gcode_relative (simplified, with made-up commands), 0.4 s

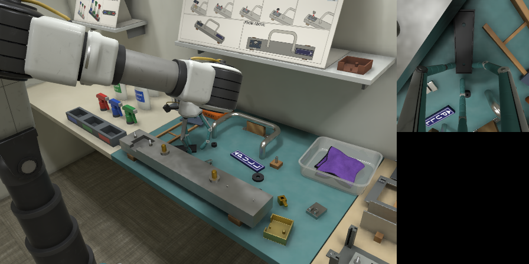R 539 -69 12, 0 1 -100, 98 19 0, 46, tips 0 -27 200, 26 18 200, -26 14 198. Base. Camera -146 -763 672, 61 59 -52, 66 -75 -8

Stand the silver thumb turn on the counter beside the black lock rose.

G91 G1 X16.7 Y12.1 Z0.1 A-0.2 B0.0 C11.8 S30.9
